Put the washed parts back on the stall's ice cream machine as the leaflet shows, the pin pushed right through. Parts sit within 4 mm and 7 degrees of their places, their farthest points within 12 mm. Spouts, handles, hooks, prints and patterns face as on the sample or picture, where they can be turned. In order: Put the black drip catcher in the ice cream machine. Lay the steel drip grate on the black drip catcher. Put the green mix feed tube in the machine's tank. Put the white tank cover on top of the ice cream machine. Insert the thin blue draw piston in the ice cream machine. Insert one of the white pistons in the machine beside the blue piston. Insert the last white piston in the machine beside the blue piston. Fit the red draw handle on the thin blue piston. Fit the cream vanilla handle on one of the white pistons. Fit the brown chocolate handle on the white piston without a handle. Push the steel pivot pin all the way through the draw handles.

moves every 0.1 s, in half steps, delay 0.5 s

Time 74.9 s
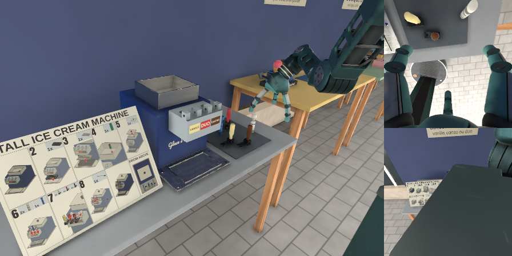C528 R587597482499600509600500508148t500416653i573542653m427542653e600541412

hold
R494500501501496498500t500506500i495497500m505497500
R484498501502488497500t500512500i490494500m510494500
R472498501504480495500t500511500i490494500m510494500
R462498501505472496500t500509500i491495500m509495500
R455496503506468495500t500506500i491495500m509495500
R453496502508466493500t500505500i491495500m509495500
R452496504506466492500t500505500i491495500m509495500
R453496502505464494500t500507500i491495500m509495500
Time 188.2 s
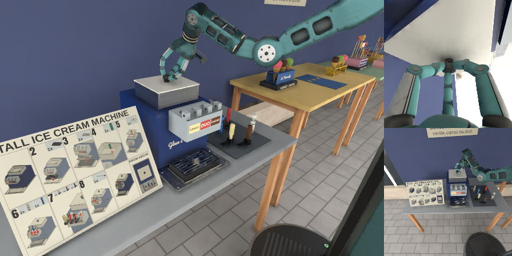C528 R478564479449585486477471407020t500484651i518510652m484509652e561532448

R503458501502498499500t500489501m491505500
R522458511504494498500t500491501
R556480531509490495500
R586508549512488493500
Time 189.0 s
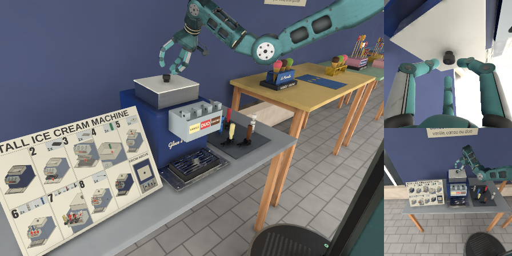C528 R481557481451586487479474406044t500470652i526515652m474515652e561530448

R580572534515492494500
R572582527515492494500
R567590523518492495500
R563592520518492495500
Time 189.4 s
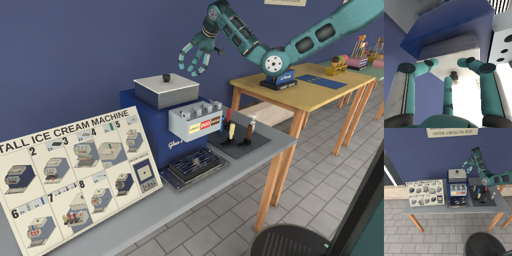C528 R501562492455589491487483402045t500469652i527515652m473516652e571540452

R562594519516492496500
R559594516516492496500
R556590515516494496500
R548578513513494495500
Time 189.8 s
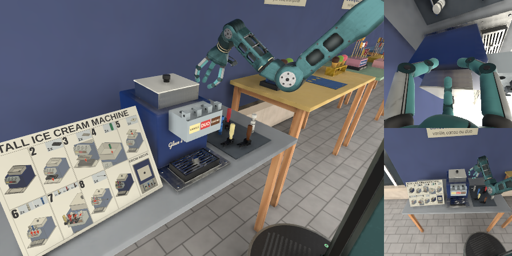C528 R517577499459591498492494400045t500469652i527515652m473516652e586552449

R536558508510496497500
R521534505508498498500
R510514501
R503504501
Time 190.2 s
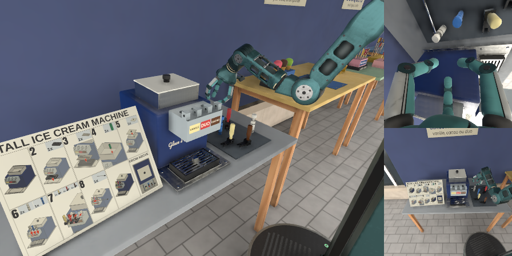C528 R530597503462592506498506400045t500469652i527515652m473516652e600560442

hold
hold
B503500500
B510500499
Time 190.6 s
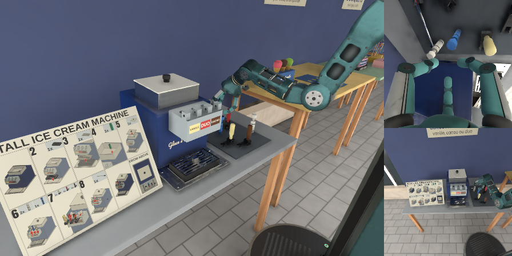C528 R536607505464592512501513401045t500469652i527515652m473516652e607563438

B516500498
B514500497
hold
hold
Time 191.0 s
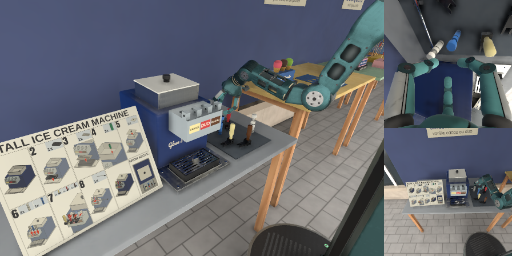C528 R537607505464592512501513401045t500469652i527515652m473516652e608563438

hold
hold
hold
hold
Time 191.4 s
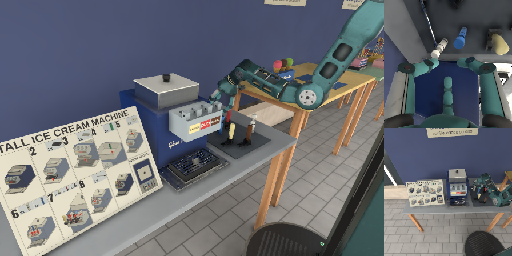C528 R532608508464593512501513401045t500469652i527515652m473516652e603563440

hold
hold
hold
R523510501504498498500
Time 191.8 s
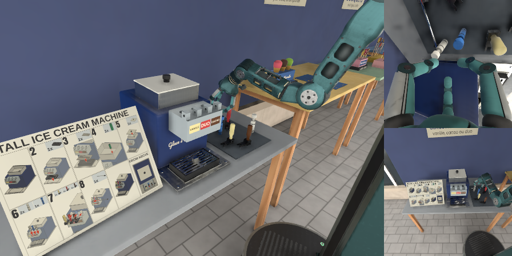C528 R533607507463592512500513401045t500469652i527515652m473516652e603563440

R540522506506496494500
R545528507507494492500
R535524506506494494500
R523516504
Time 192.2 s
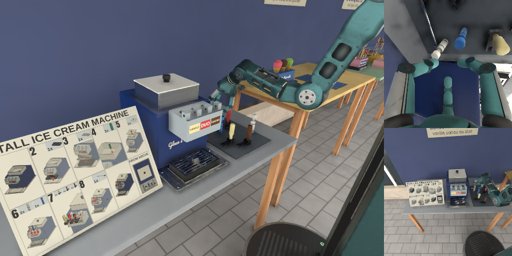C528 R532607508464592512500513401045t500469652i527515652m473516652e603563440

R509506500502500499500
R500500500
hold
hold
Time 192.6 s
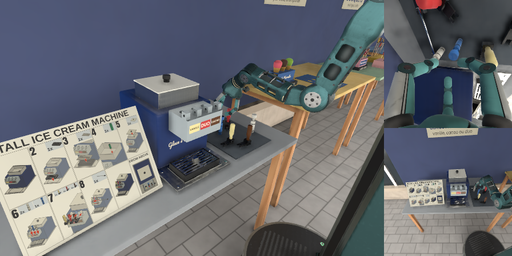C528 R540611509467593514504517401045t500469652i527515652m473516652e607565438

hold
R499512503t500504500i497498500m503498500
R497526504
R499534503t500504500m503498500
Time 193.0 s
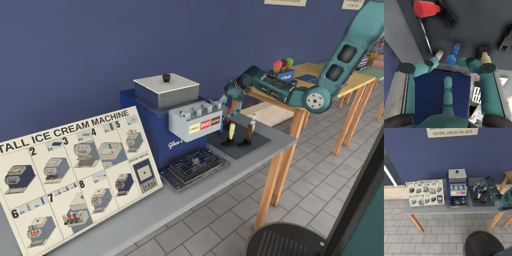C528 R542613509468593515505518402045t500469652i527515652m473516652e609565437

R499530503t500504500i497498500m503498500
R500520500t500504500i497498500m503498500
R500510500t500504500i497498500m503498500
Rt500504500i497498500m503498500
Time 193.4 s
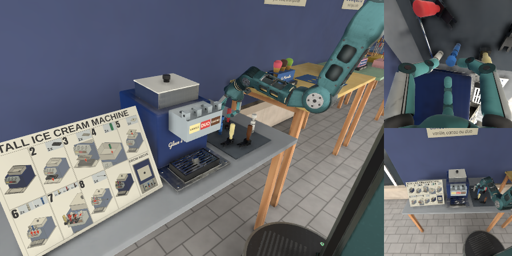C528 R541615509467593515505518402042t500471652i525515652m474515652e608565437

Rt500504500i497498500m503498500
Rt500504500i497498500m503498500
Rt500504500i497498500m503498500
Rt500504500i497498500m503498500
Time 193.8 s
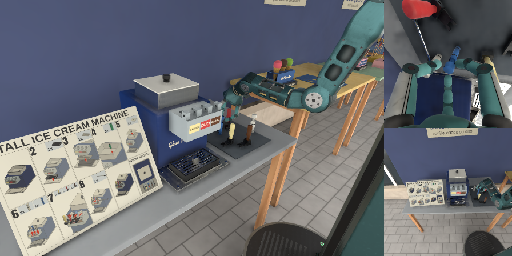C528 R541620510468593515505518402033t500476652i522513652m478513652e608565437

Rt500504500i497498500m504498500
Rt500506497i492496496m508496496
Rt500519489i476486484m525486484
R500498500t500530479i463479468m537479468
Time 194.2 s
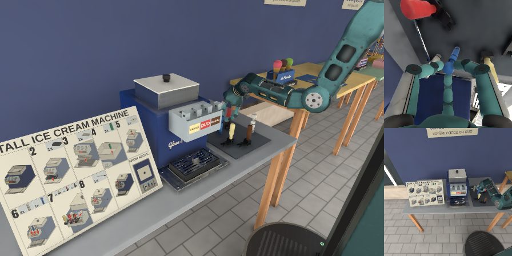C528 R541620509468593515505518402025t500481652i518511652m481511652e608565437

R500492500t500532477i461477464m539477464
R500484500i462478466
R500478500
R500474500
R500474500
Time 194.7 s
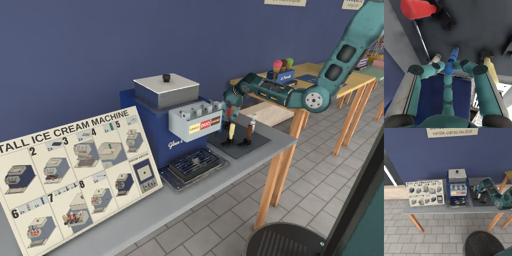C528 R541620509468593515505518402019t500484652i516509651m484509652e608565437

R500484500
R500494500
hold
hold
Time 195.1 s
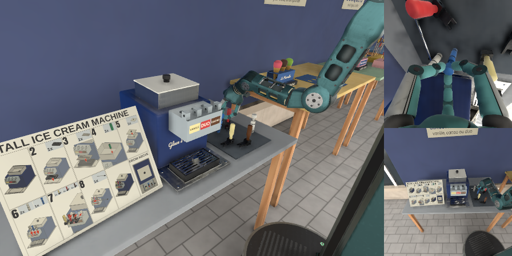C528 R541617510468593515505518402017t500486651i515509651m484509651e608565437

R495480491500496500500
R491456480502492499500
R485432467501486497500
R481416460500484496500
R479406457500482496500
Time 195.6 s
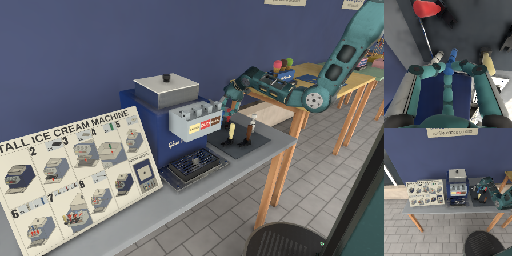C528 R541614509468593515505518402017t500486650i515509651m484509651e608565437

R477404453500480496500
R476406452500480496500
R476406452500480496500
R475406450500478496500
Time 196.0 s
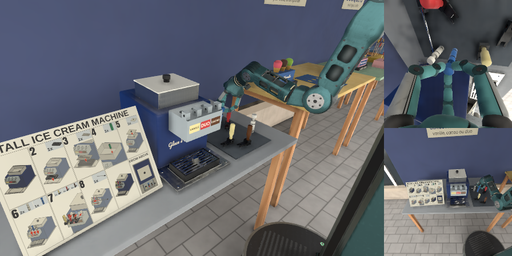C528 R540606506468594514510518402017t500486650i515509651m484509651e608565436

R474406448502478495500
R472412445501478493500
R467416440499476494500
R461428432498476496500
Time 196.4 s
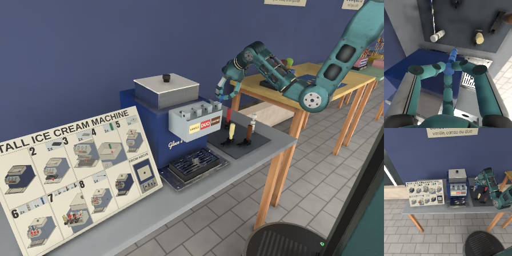C528 R535587496469594511524519405017t500486650i515509651m484509651e605564437

R454440425498476496500
R447458420496474497500
R442472415495474498500
R440486412495474498500
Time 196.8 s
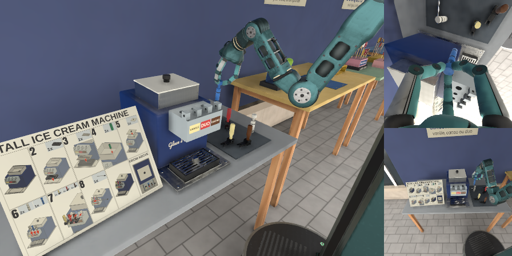C528 R530567485471595507539519410017t500486650i515509651m484509651e595561440

R439494413496472500500
R443502420497472499500
R451510431496472497500
R470520457497482499500
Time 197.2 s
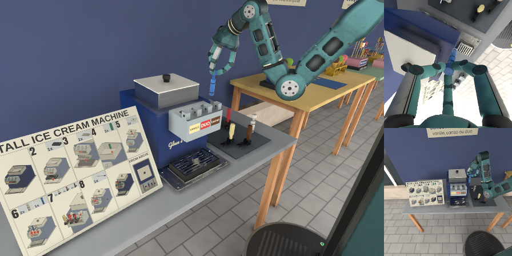C528 R521555470473596502555517418017t500486650i515509651m484509651e582556440

R489526483498492501500
R502520499498498501500
hold
R501500502
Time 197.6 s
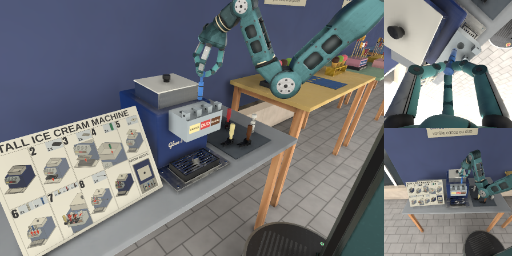C528 R509553452475597494570514430017t500486650i515509651m484509651e575552435

hold
Rt500530479i462479466
R498504501i462479466
R497506504i462479466
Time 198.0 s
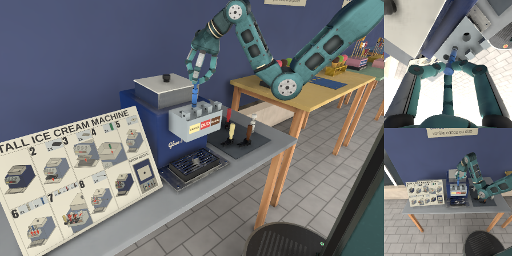C528 R505557446476597491576512436017t500486650i515509651m484509651e575553433

R499512503i462480466
R500516500i462480466
R500520500i462480466
R500522500i462480466
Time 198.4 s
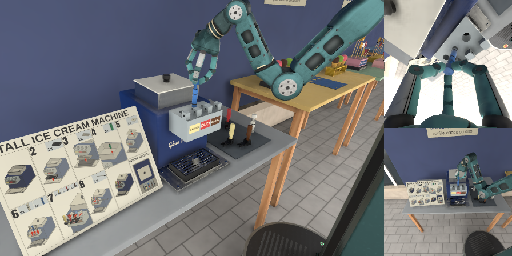C528 R505557446476597490576512436017t500486650i515509651m484509651e575553433

R500532500i462480467
R500546500i462480467
R500558500i462480467
R500562500i462480467
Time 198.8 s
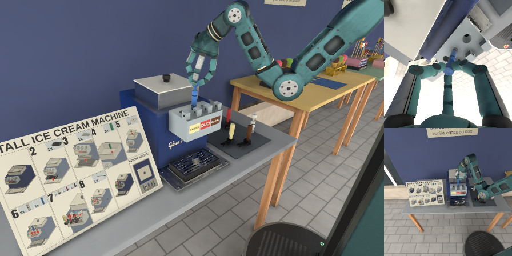C528 R504560447476597490576512436017t500486650i515509651m484509651e577554433

R499562498i462480467
R499560498i462480467
R500556500i462480467
R500550500i462480467
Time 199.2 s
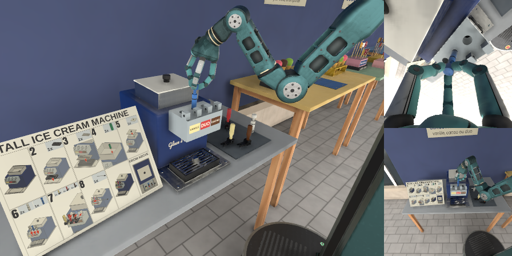C528 R504563447475596490575513436016t500486650i515508650m484509650e579555432

R500546500i462480467
R500542500501500497500i462480467
R500534500i462480467
hold
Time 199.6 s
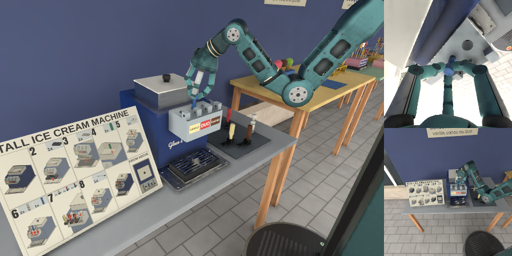C528 R504572447475596490575513436016t500486650i515508650m484509650e584558431

hold
R501516497499500498500t500524485i470483477m531482477
R503502496500500500500t500509496i488493494m512493494
R501498497t500499500i500500501m500500501
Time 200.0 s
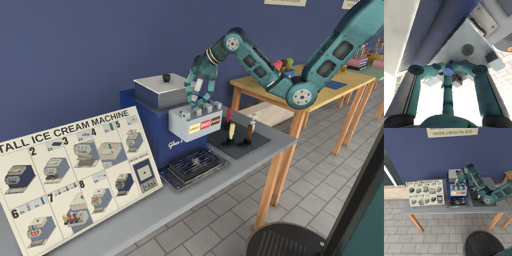C528 R504577447474596491575514436016t500486650i515508650m484509650e587559431

R501498497t500499500i501500500m499500500
R501490497t500499499i501500499
R502480499t500499499i501500499m499501499
R504466503499504503500t500494500i504503500m495503500
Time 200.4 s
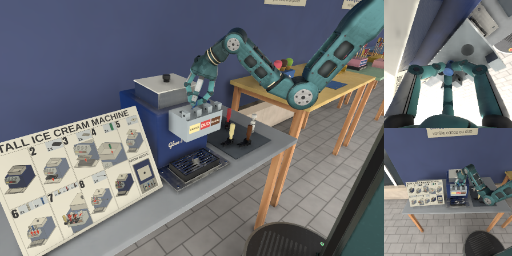C528 R505577447474596491575514436017t500485650i515508650m484509650e587560431

R510462510497510504500t500488501i510506501m491505501
R530472534497520506500i509505501
R551488556499530510500t500493501i506503501m495503501
R565504574499534510500
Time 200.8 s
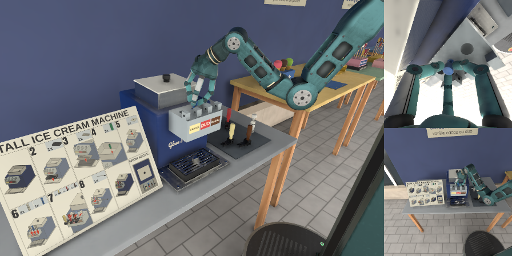C528 R505576446474596491575514436022t500482651i517510651m482510651e587560430

R566512583499534507500t500498501i501501501
R559522591500532504500
R547530595500530504500
R537538596499528503500
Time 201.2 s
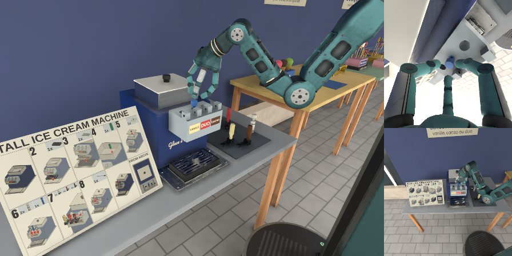C528 R507570449471595492570516430040t500472651i524514651m476514652e587559431

R527544595498526501500
R518552595500526500500
R511558592500526500500
R501566586502524499500
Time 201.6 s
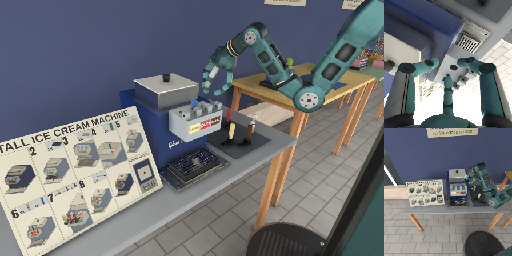C528 R520572466464593499550519416045t500469652i527516652m474515652e598563434

R494574581502522499500
R489580576502522499500
R486582571502520499500
R485580565502518499500
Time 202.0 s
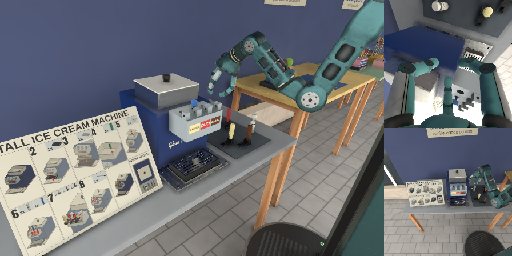C528 R526581486463593504533518407045t500469653i527516652m474515652e602564437

R485574560502516499500
R488556545502512499500
R491538530502508499500
R496518514
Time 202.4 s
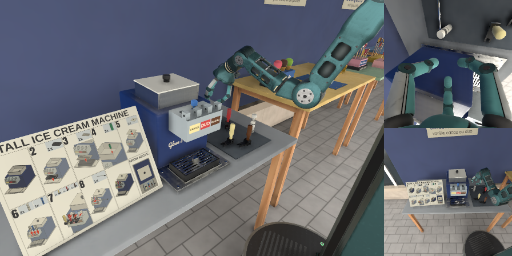C528 R526596503464593510518517403045t500469653i527516652m474515652e600562441

hold
hold
R499500498
hold
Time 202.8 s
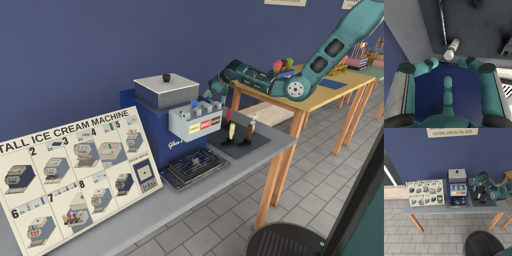C528 R523611516467593514507517402045t500469653i527516652m474515652e594559448

R498508501t500505500i496498500m504498500
R496520502500502500500
R497530504t500505500i496498500m504498500
R499532503t500505500i496498500m504498500
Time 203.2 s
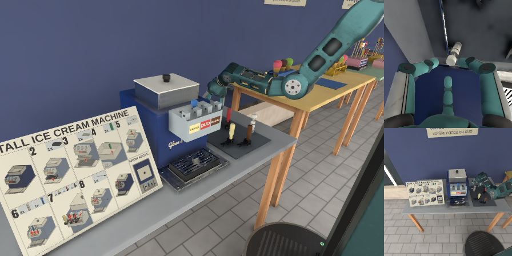C528 R523613518467593515505518402045t500469653i527516652m474515652e593558449

R500524500502500499500t500505500i496498500m504498500
R500514500t500505500i496498500m504498500
Rt500505500i496497500m504498500
R500502500t500505500i496497500m504498500
